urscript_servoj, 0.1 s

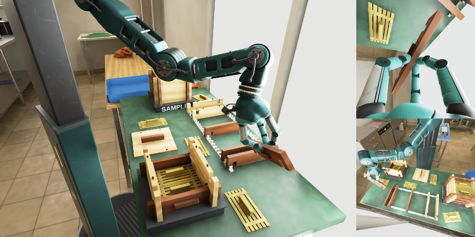R joints 70 47 60 -23 -109 -42, 255 -574 183, 21 -43 -88, 82 -41 40, 8, tips 0 -20 151, 7 4 149, -7 4 148. Torso joints 780. Base. Camera -263 -769 562, 58 64 -50, 73 -68 -2
servoj([1.2214, 0.8283, 1.0430, -0.3973, -1.9086, -0.7312])
rq_move(241)
set_thumb([0.000, -0.020, 0.151])
set_index([0.007, 0.004, 0.149])
set_middle([-0.007, 0.004, 0.148])
set_torso([0.780])
set_base([0.000, 0.000, 0.0000])

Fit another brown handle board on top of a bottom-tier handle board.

servoj([1.2665, 0.8659, 1.0947, -0.6300, -1.9181, -1.2386])
rq_move(255)
set_thumb([0.000, 0.007, 0.136])
set_index([-0.008, -0.004, 0.138])
set_middle([0.008, -0.004, 0.138])
